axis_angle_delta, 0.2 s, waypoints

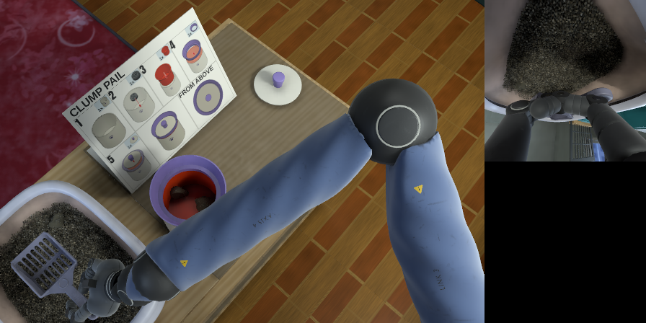R 775 149 148, 46 45 -77, -70 72 0, 0, tips 0 -3 165, 15 -27 117, -15 32 178. Base. Camera 444 -28 1173, 30 -26 -92, -65 -76 0

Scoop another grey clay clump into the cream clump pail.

position: 0.0 0.0 0.0; thumb: 0.0 0.6 -0.3; index: 0.0 0.0 -0.1; middle: 0.0 -1.7 -0.5
base: 0.0 0.0 0.0
